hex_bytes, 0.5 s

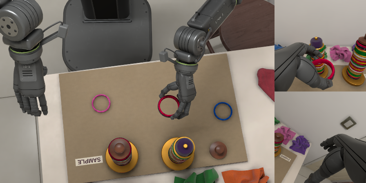R -206 901 235, 0 100 0, 2 0 -100, 81, tips 13 -10 103, 18 89 104, 3 90 105, -11 90 102, -24 88 86. L 98 1155 259, -52 78 -35, -50 6 86, 58, tips 13 -6 105, 20 -77 106, 5 -77 105, -8 -35 49, -18 -35 44. Camera 1370, 1 97 25, 100 -1 0

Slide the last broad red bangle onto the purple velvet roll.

8008008008008008000008008008008008008008008008008008008008008008009E93A670E8BA7E172A766800800800800800800800800800800800800800800800
